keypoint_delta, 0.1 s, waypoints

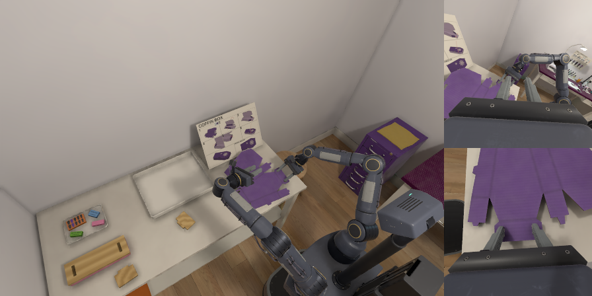R 404 1277 890, -53 84 -13, -52 -20 83, 61. L 196 1009 732, 77 20 60, 63 -37 -68, 30. Base. Camera 1319, 2 76 65, 100 -3 0

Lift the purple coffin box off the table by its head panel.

R518477473476503551489478528 L500501501499500500499500500 B500500500
